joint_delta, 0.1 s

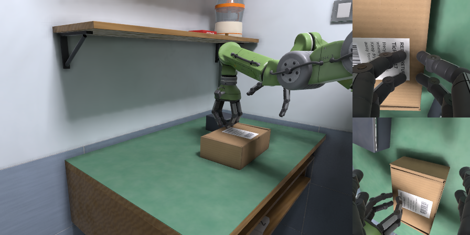R joints 0 -34 59 100 147 121 -47, 475 -164 176, 44 14 -89, -88 -11 -46, 126, tips 18 -74 147, 18 74 147, -18 74 146, -18 -74 146. L joints -23 18 44 41 134 129 -20, 562 -11 105, 0 0 -100, 100 4 0, 13, tips 18 14 147, 18 -15 147, -18 -15 147, -18 15 147. Torso joints 698. Base. Camera 97 794 366, 65 -72 -26, -74 -67 1

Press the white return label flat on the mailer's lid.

R498499499501499498502500t500500500i500500499m500500500r500500500 L500500500500500500500499t500501501i500500500m500500500r500500500 B500500500
